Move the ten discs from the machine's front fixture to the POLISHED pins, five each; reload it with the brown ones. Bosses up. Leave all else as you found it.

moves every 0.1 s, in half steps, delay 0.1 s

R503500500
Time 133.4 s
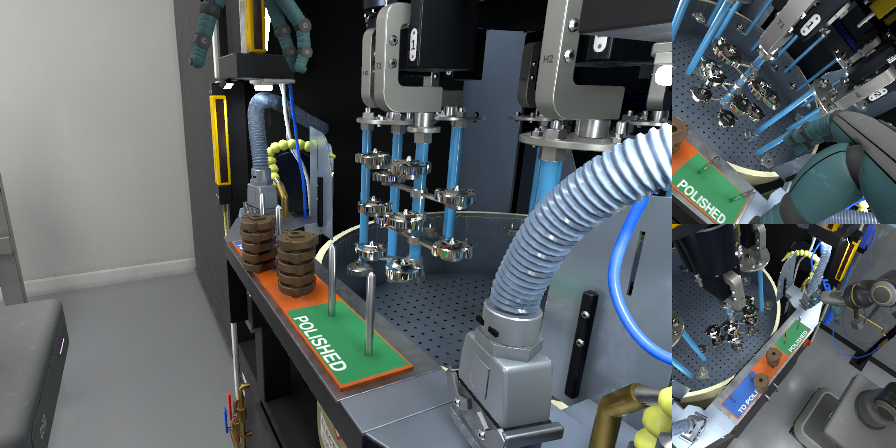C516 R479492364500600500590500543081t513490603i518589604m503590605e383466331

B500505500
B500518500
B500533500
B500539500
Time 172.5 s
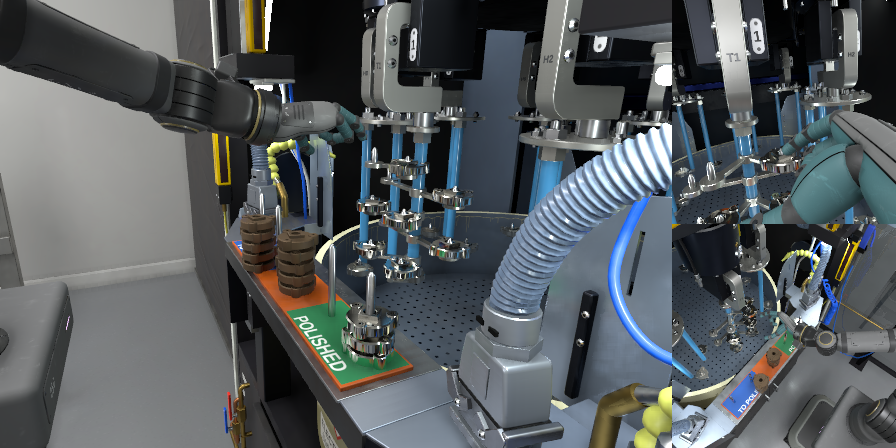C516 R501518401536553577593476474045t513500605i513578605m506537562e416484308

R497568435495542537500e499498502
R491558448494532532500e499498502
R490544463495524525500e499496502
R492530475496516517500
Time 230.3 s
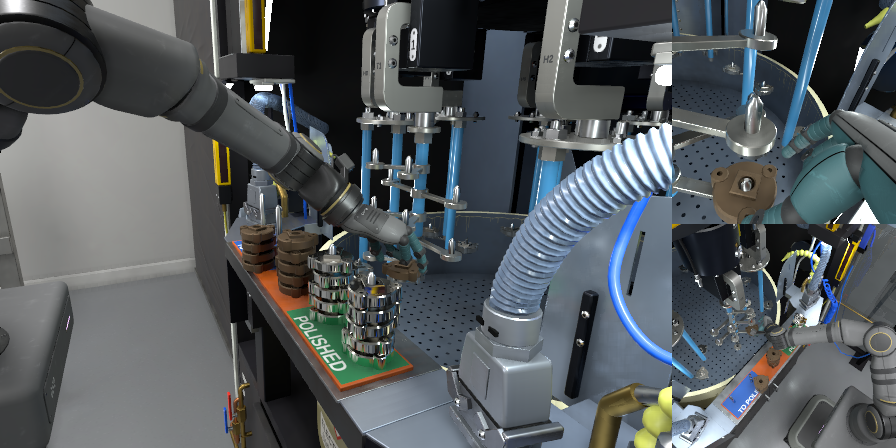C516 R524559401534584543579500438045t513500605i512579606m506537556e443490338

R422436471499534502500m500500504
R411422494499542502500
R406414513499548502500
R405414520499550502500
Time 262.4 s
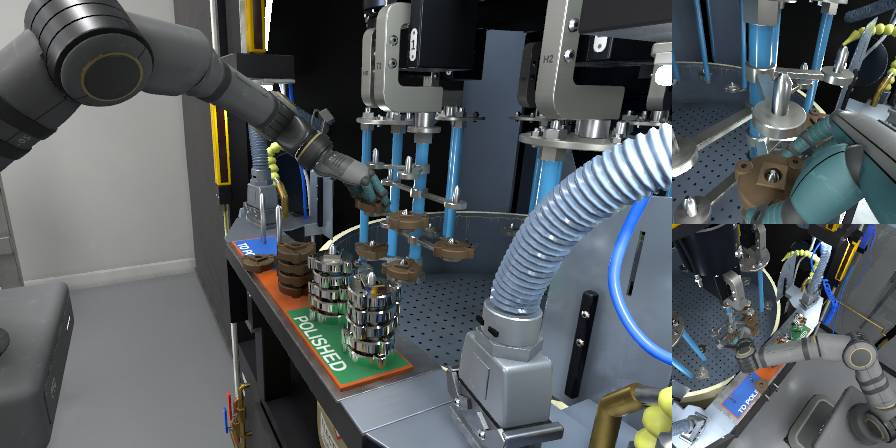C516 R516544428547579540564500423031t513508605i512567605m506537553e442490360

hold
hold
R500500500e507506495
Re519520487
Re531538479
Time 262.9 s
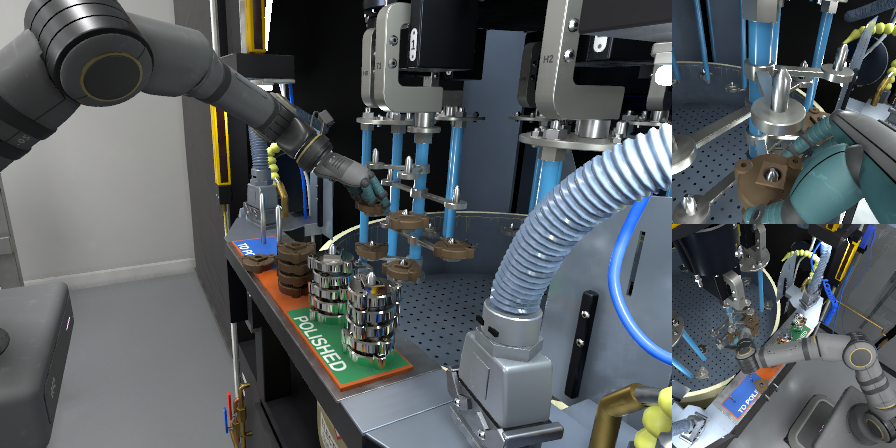C516 R516544428547579540564500423031t514508605i512567605m506537553e443490359

Re537552474
Re539562472
Rt500521497e538568477
Re530558483
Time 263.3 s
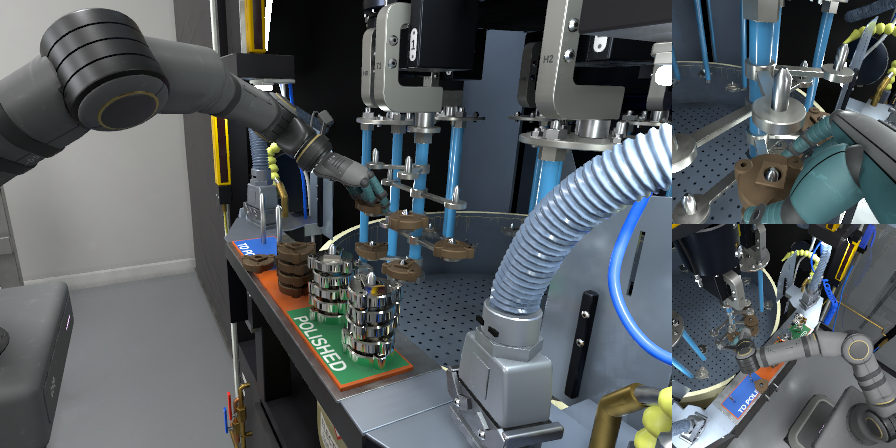C516 R516544428547579540564500423031t514509605i512567605m506537553e448497356

hold
hold
hold
hold
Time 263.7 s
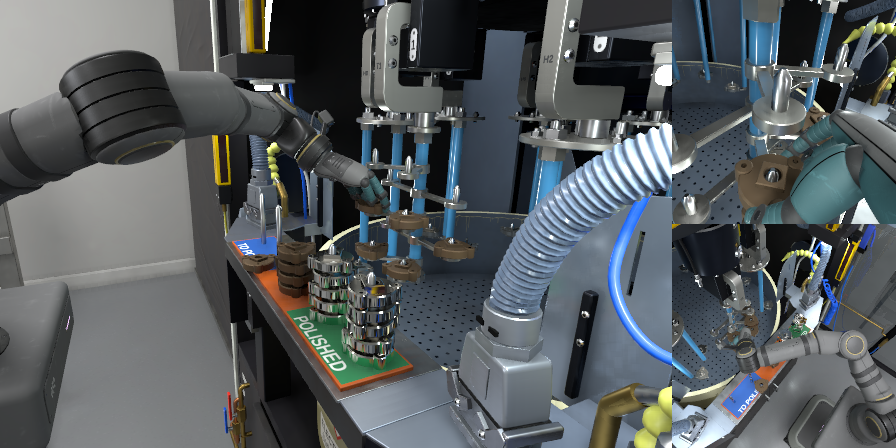C516 R516544428547579540564500423031t514509605i512567605m506537553e452504354

R501498498t500518498i502483497
R501496498t500507500i501493500
R498486496t500499500i500501500
R494476495
R485472487t501499500i500502500
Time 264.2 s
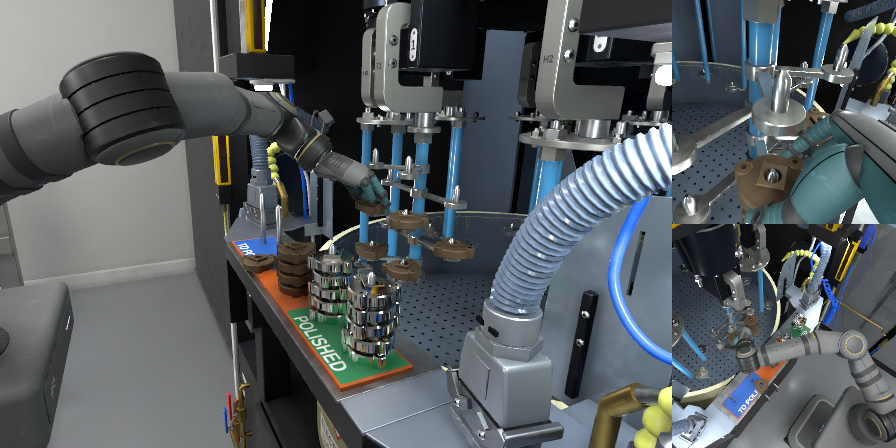C516 R516544428547579540564500423033t513507605i512568606m506537553e452504353

R477476481t501498500i500502500
R466482469t500496500i500505500
R455488460t499491500i500510500m500499504
R434490442497500503500t499487499i500514499m500499506e484476435
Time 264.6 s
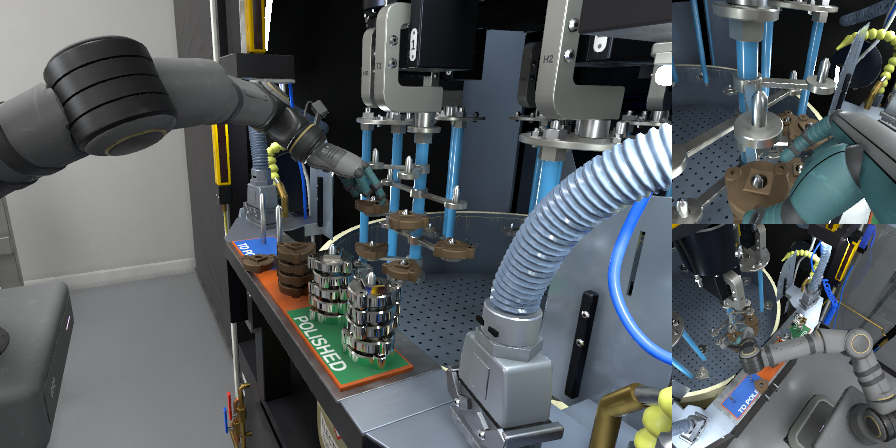C516 R513540425547579540564500423037t514505605i512571606m506537553e450501350

R412494424496502505500i501511499m500499506e476474420
R398498410494504508500t500494500m500500505e469474412
R393502403492504509500m500500504e462476411
R396514406492504509500e463484417
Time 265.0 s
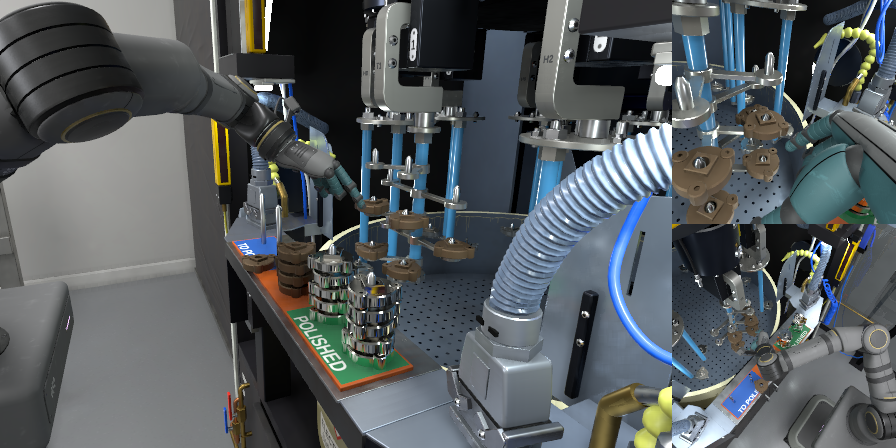C516 R500539414546580539564500423055t513493604i513585605m506536559e447497338

R406528413492504509500e468492426
R432546438494504508500
R461556465
R485546487
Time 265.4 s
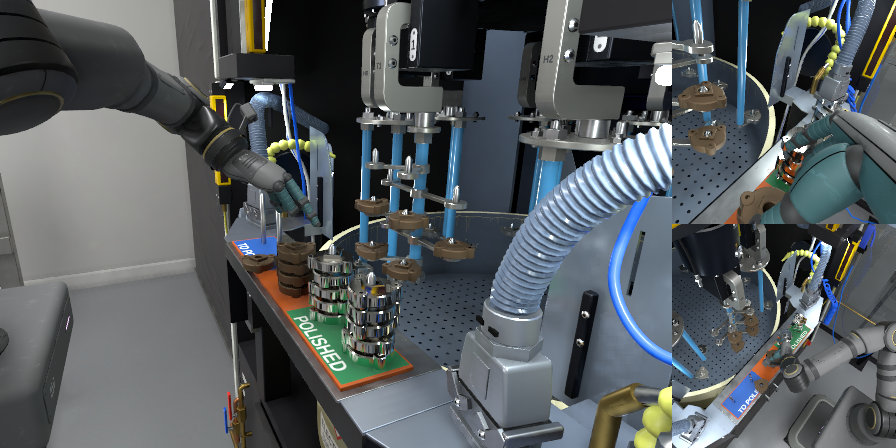C516 R485543400544583535562500422056t513493604i513586605m506536562e442495325

R495526496
hold
hold
hold
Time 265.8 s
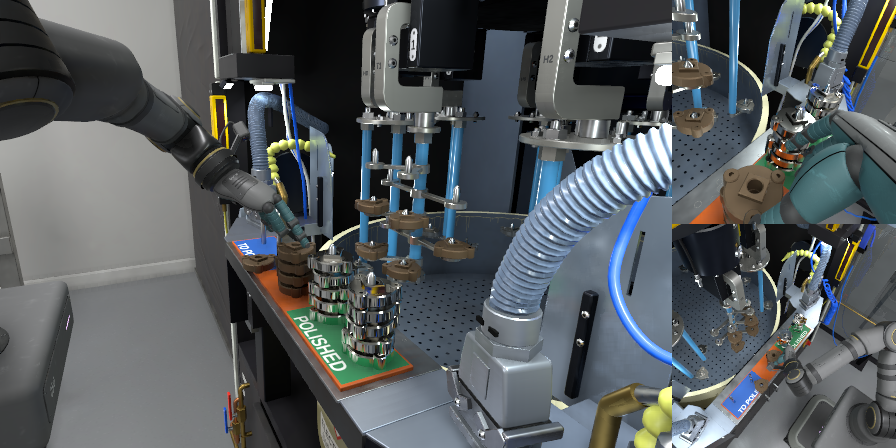C516 R482548398543584534562500421056t513493604i513586605m506536562e442496325

R510516506t500504500i500495500
R519532511t500509500i500489500
R521540512t500513500i500486500
R514534509t500512500i500486500
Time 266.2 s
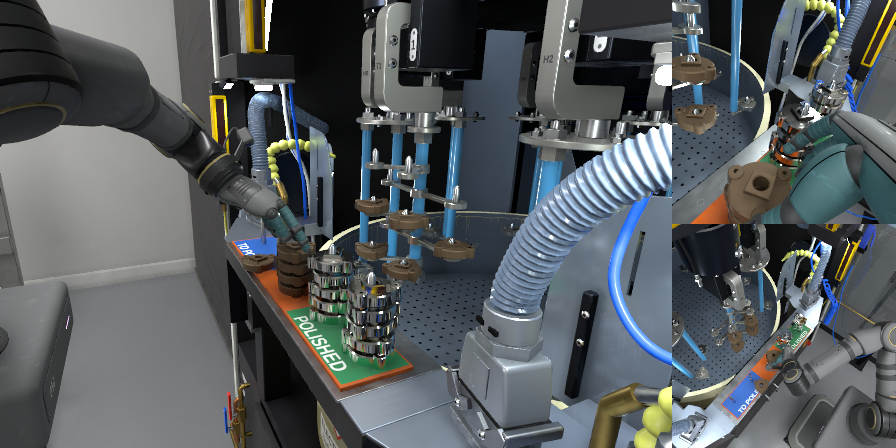C516 R484551399543584533562500421045t513499605i513578605m506536562e443496326

R507522504t500512500i500493500
Rt500502500i500494500
Rt499505500i500495500
Rt500512499i501487499m500500498
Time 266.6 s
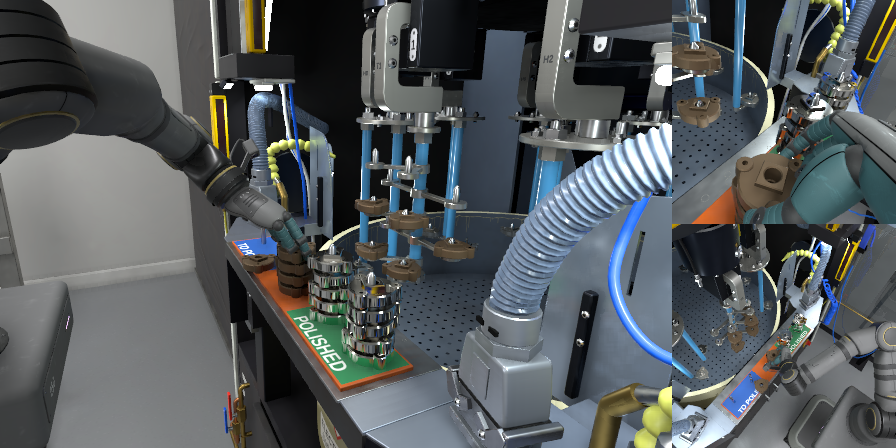C516 R485555400543584533562500421034t513506605i513569605m506536562e445497328

Rt500520498i501481498m500500497
Ri502482497
Rt501521497i502480496m500500497
R500500500m500500497
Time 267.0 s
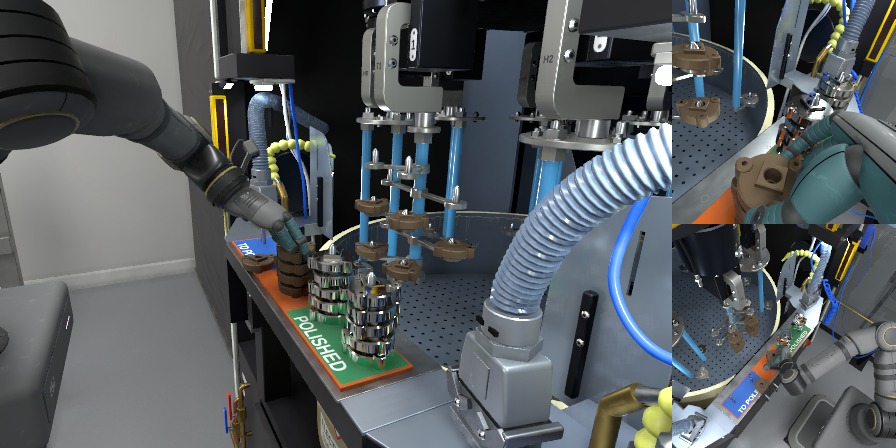C516 R485555400543584533562500421031t513508605i513567605m506536559e445497328

R502494501
R502488501t500521497m500500497
R502482501
R500476500e497500495
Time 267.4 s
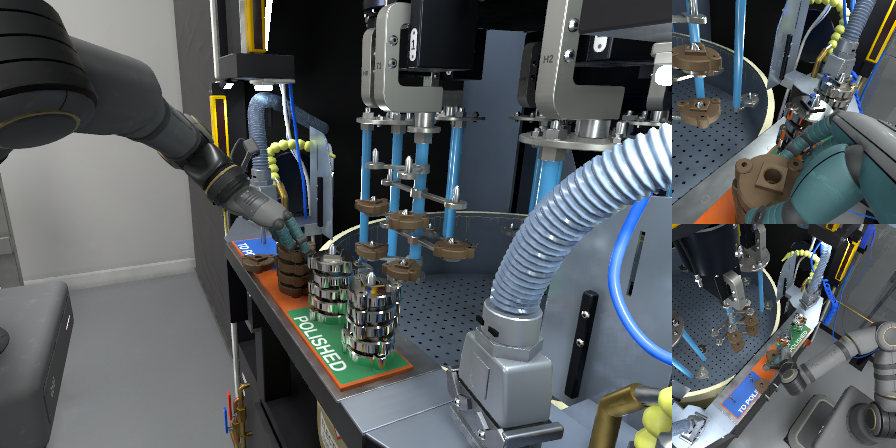C516 R485555400543584533562500421031t513508604i513567605m506536556e444497328

R500460500t502521497m500501498
R504442498500498500500
R526424493500492500500
R553416487500482500500
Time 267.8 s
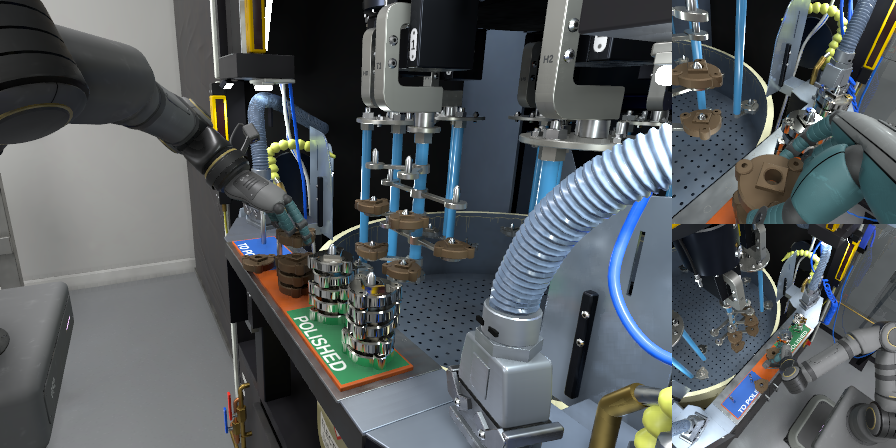C516 R486548400543584534562500422032t512508604i513567605m506537554e443496327

R588426479500470500500
R611442473500460500500e487526447
R629456470501456498500
R636464468501454498500t504521497m500501499
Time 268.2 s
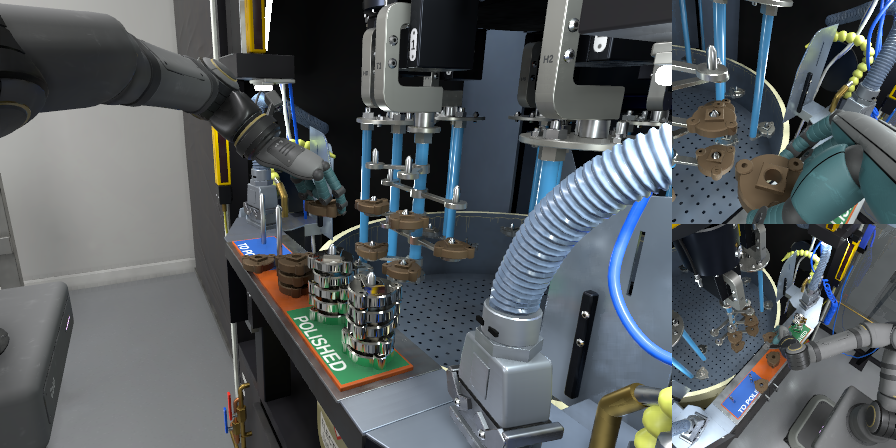C516 R499536398535584540574501433032t512508604i513567605m506537554e440496320

R639466468501452498500
R639466468501452498500
R639468468503452497500e530550507
R634468471501454496500e538548526
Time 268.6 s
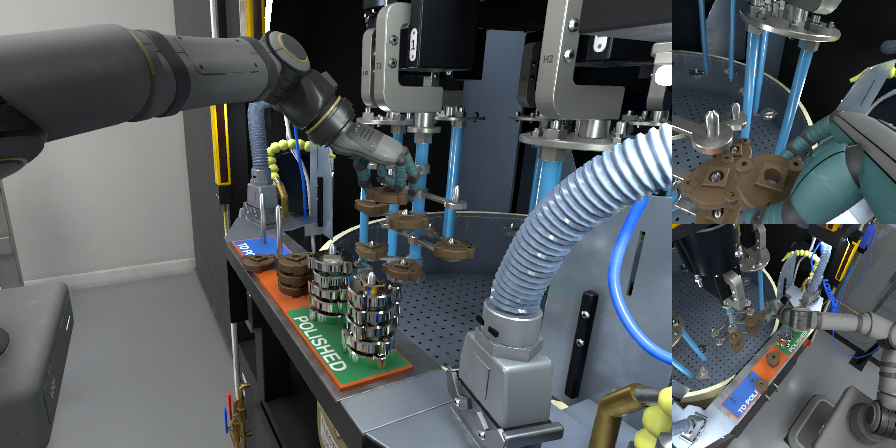C516 R519532394525584547588501452032t513508605i513567605m506538553e441503316

R614474476501460496500e539540538
R589480481500470497500e533532541
R554488488501482498500e522522529
Re510508516
